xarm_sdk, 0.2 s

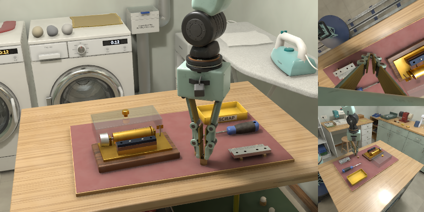R 451 -403 58, -1 0 -100, 83 -55 -1, 9. Camera 755 580 652, -17 -90 -41, -98 20 -3
arm.set_servo_cartesian([451.0, -403.5, 57.6, -179.7, 0.1, 56.4])
arm.set_gripper_position(44)

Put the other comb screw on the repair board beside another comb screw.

arm.set_servo_cartesian([451.1, -403.5, 57.7, -179.7, 0.1, 56.4])
arm.set_gripper_position(99)
